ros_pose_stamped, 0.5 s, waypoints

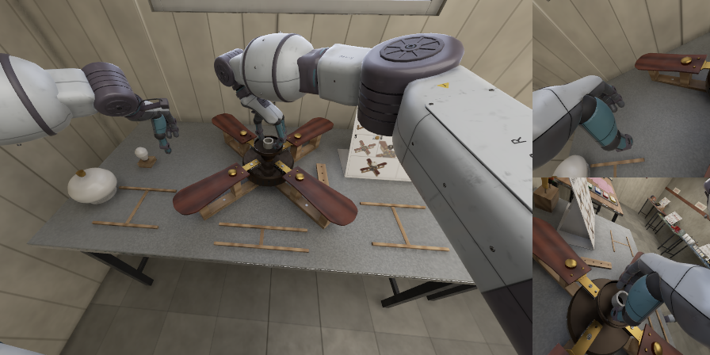R 778 97 192, 0 1 -100, -41 -91 0, 45, tips 22 26 153, 34 90 154, 9 92 155. L 688 430 211, -1 -1 -100, -95 -31 1, 66, tips 21 -16 153, 34 -103 155, 9 -102 154. Base. Camera 217 13 618, 66 11 -75, 16 -99 0
right_pose: {position: {x: 0.7775, y: 0.0967, z: 0.1924}, orientation: {x: -0.978, y: 0.209, z: 0.001, w: 0.003}}
right_gripper: {position: 0.0446}
right_thumb: {thumb_x: 0.0225, thumb_y: 0.0260, thumb_z: 0.1531}
right_index: {index_x: 0.0337, index_y: 0.0903, index_z: 0.1544}
right_middle: {middle_x: 0.0090, middle_y: 0.0917, middle_z: 0.1547}
left_pose: {position: {x: 0.6884, y: 0.4305, z: 0.2114}, orientation: {x: 0.811, y: -0.586, z: 0.000, w: 0.005}}
left_gripper: {position: 0.0660}
left_thumb: {thumb_x: 0.0213, thumb_y: -0.0161, thumb_z: 0.1533}
left_index: {index_x: 0.0336, index_y: -0.1033, index_z: 0.1547}
left_middle: {middle_x: 0.0090, middle_y: -0.1016, middle_z: 0.1545}
base: {forward: 0.0000, left: 0.0000, turn_left: 0.000}

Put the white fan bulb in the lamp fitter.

right_pose: {position: {x: 0.7689, y: 0.0744, z: 0.2323}, orientation: {x: -0.992, y: 0.128, z: 0.001, w: 0.005}}
right_gripper: {position: 0.0434}
right_thumb: {thumb_x: 0.0212, thumb_y: 0.0254, thumb_z: 0.1534}
right_index: {index_x: 0.0336, index_y: 0.0899, index_z: 0.1544}
right_middle: {middle_x: 0.0093, middle_y: 0.0901, middle_z: 0.1549}
left_pose: {position: {x: 0.7246, y: 0.5534, z: 0.1666}, orientation: {x: 0.879, y: -0.476, z: -0.002, w: 0.002}}
left_gripper: {position: 0.0603}
left_thumb: {thumb_x: 0.0213, thumb_y: -0.0178, thumb_z: 0.1533}
left_index: {index_x: 0.0336, index_y: -0.0976, index_z: 0.1547}
left_middle: {middle_x: 0.0090, middle_y: -0.0975, middle_z: 0.1545}
base: {forward: 0.0000, left: -0.0001, turn_left: 0.000}
